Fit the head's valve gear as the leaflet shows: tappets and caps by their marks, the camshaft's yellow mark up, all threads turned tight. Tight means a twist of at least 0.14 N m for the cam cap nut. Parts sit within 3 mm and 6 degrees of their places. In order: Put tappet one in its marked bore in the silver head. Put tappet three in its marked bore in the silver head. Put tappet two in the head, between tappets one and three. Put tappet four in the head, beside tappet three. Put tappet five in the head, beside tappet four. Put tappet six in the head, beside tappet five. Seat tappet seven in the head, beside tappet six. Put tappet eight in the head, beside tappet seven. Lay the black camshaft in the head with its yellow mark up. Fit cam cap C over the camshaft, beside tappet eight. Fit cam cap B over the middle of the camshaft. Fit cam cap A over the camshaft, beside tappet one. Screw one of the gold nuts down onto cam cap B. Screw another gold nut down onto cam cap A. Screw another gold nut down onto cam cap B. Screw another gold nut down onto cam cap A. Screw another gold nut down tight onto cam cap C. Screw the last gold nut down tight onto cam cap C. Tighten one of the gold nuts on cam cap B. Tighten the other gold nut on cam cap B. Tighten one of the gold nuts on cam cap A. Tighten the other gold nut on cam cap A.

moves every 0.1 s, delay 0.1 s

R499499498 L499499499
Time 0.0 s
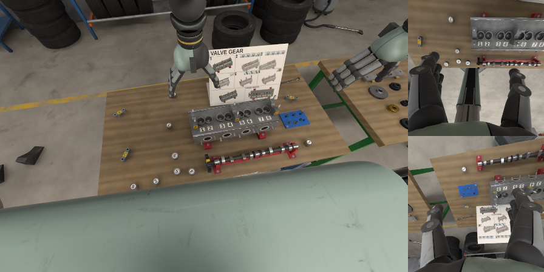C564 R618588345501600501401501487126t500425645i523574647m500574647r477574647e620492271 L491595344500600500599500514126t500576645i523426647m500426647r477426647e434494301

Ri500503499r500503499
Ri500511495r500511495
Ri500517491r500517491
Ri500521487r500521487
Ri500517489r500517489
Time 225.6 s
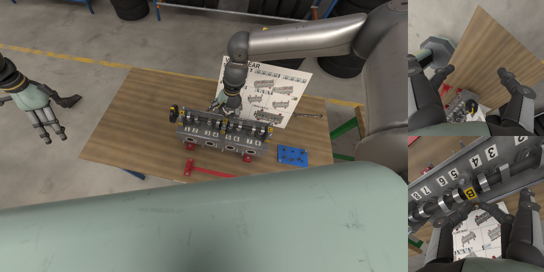C564 R525646352500600500418500557011t500485645i523585642m500515646r477589640e589545330 L373617329500600500470500595083t500552645i523398630m500451646r477398629e361528259

Rt500496500i500501499m500502500r500502499
hold
Ri500502499
R503494499t500499500e499492500
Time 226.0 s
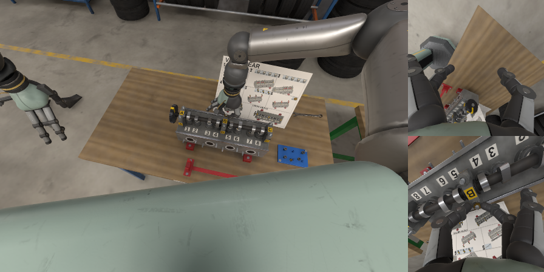C564 R525646352501600500418500557017t500482645i523586642m500517646r477590639e589545330 L373617329500600500470500595083t500552645i523398630m500451646r477398629e361528259

R506484498e502481498
R512479496500496500500t500498500i500505496m500502500r500504497e508479495
R521483493499489500500i500510493r500508494e518484491
R532490490499482501500t500498500e528490486
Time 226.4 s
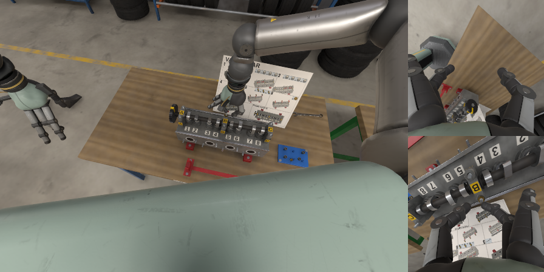C564 R529639351500600500415500553019t500481645i523589640m500518646r477592638e591538329 L373616329500600500470500595083t500552645i523398630m500451646r477398629e361528259

R544496487500477500500r500507494
R551499485500475500500t500499500i500509492r500505495
R552499484499474500500
R552499484500473500500i500507494
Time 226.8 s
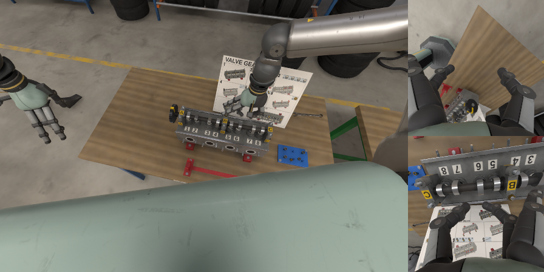C564 R547638345500600500402500521022t500479645i523597634m500519646r477598633e606536320 L373616329500600500470500595083t500552645i523398630m500451646r477398629e361528259

R552499485500473500500e539500465
R552500484499474500500i500503497e536502463
R551499484500474500500i500502498e532505461
R551500484500473500500r500504496
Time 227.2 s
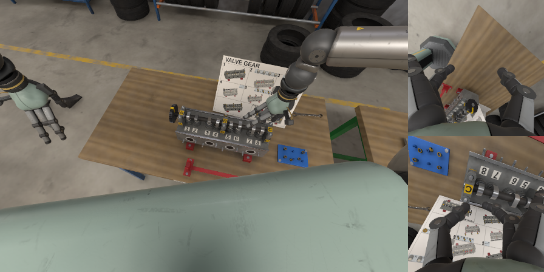C564 R570638339500600500402500482022t500479645i523601631m500519646r477597634e624536304 L373616329500600500470500595083t500552645i523398630m500451646r477398629e361528259

R552499485500473500500
R547505486500476500500i500501499
R539516487500480499500
R530529491500485499500
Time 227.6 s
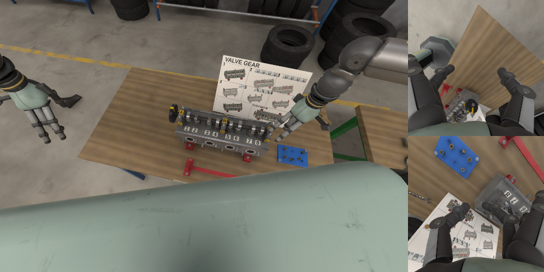C564 R591639333499600500415499447022t500479645i523602630m500519646r477597634e637542285 L373616329500600500470500595083t500552645i523398630m500451646r477398629e360528260

R521541494500488500500r500504497
R515548495500490500500e500516501 Le501500503
R513550495501492500500e498517503
R514550494501493500500r500504496
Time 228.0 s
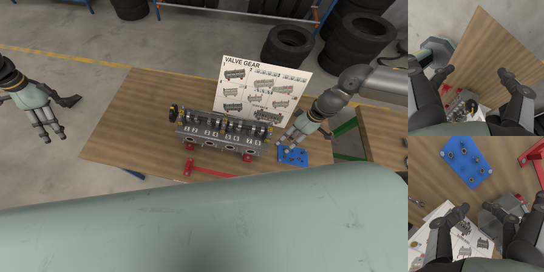C564 R600658330500600499426499433022t500479645i523602629m500519646r477599633e639548280 L373616329500600500470500595083t500552645i523398630m500451646r477398629e361528260

R513546495501493500500
R510538495501495500500r500504497
R506528497500497500500
R503516498500498500500
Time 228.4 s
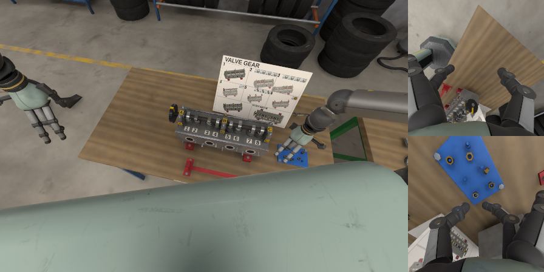C564 R605677328500600499432500427022t500479645i523602629m500519646r477600631e637553284 L373616329500600500470500595083t500552645i523398630m500451646r477398629e360528260

R501507499r500501499
hold
hold
hold
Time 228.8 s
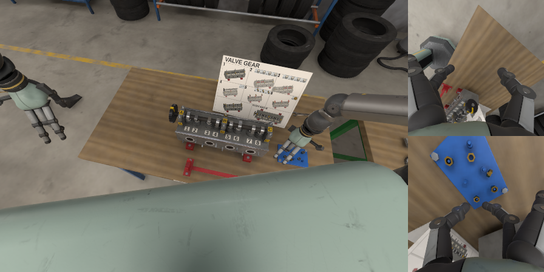C564 R606680328500600499433500426022t500479645i523602629m500519646r477603629e636555286 L373616329500600500470500595083t500552645i523398630m500451646r477398629e360528259

R500499499
hold
R499499499
hold
R499499499
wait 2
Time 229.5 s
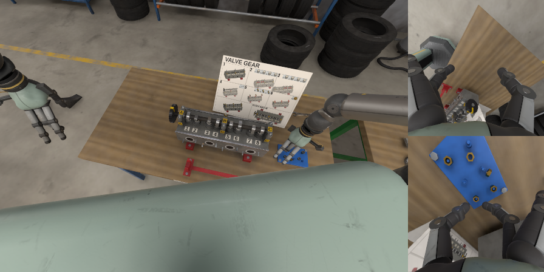C564 R606680328500600499433500426022t500479645i523602629m500519646r477602629e636555286 L373616329500600500470500595083t500552645i523398630m500451646r477398629e360528260

R500507498501500501500
R500514498
R501516497
R500514499e496510505
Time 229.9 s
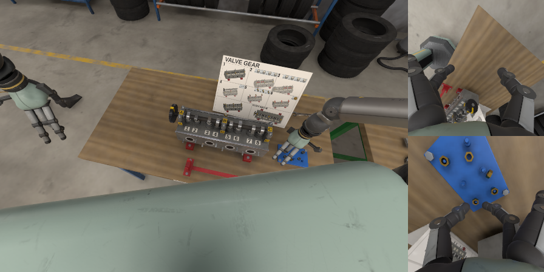C564 R606684328500600500433500426022t500479645i523602629m500519646r477602629e636556286 L373616329500600500470500595083t500552645i523398630m500451646r477398629e360528260

R500508499e498507502
Re499503501
hold
Rt500501500m500499500
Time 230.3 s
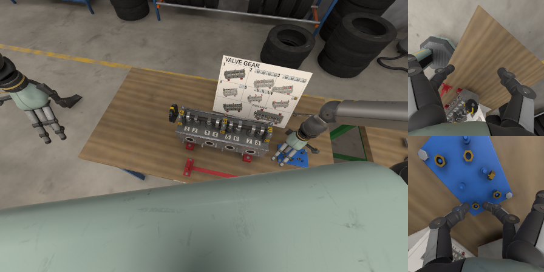C564 R606687328500600500433500426022t500479645i523602629m500519646r477602629e635559287 L373616329500600500470500595083t500552645i523398630m500451646r477398629e360528259

Rt500505500m500496500
hold
Rm500496500
Rt500505500m500496500
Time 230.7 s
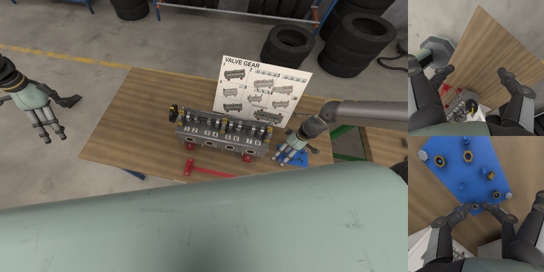C564 R606687328500600500433500426016t500483645i523602629m500516646r477602629e635559287 L373616329500600500470500595083t500552645i523398630m500451646r477398629e360528260

Rt500505500m500496500
Rm500496500
Rt500502499i500499501m500496499
Rt500504498i500495504m500491497r500495504
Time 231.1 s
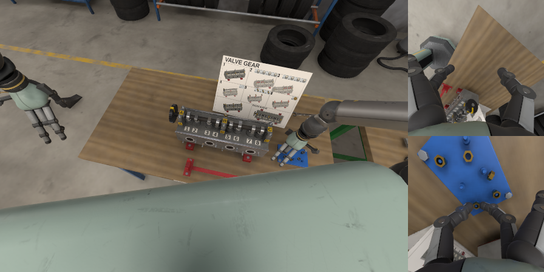C564 R606687328500600500433500426010t500486645i523602629m500514647r477602629e635559287 L373616329500600500470500595083t500552645i523398630m500451646r477398629e360528260

Rt500505498i500494505m500491496r500494505
Rt500506498i500494505m500490496r500494505
Ri500494505r500494505
Ri500494505r500494505
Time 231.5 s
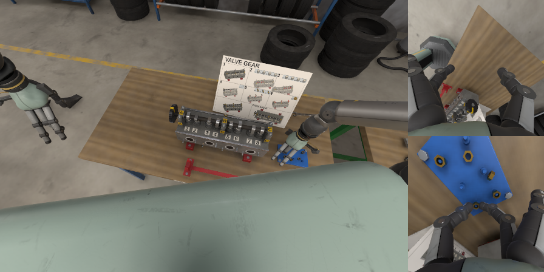C564 R606687328500600500433500426008t500486645i523596635m500512646r477596635e635559287 L373616329500600500470500595083t500552645i523398630m500451646r477398629e360528260

Ri500493505r500493505
Rt500506498i500493504r500493505
Ri500494504r500496503
R500496499i500494504r500496502
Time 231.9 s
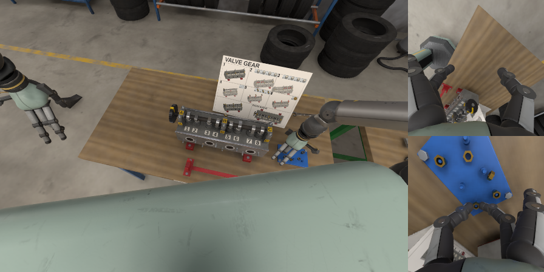C564 R606687328500600500433500426008t500486645i523588640m500512646r477589640e635559287 L373616329500600500470500595083t500552645i523398630m500451646r477398629e360528260

R500491499i500493504r500499501
R499483500i500497502
R496476501500499500500r500498501
R490469502500494500500i500499500r500499500
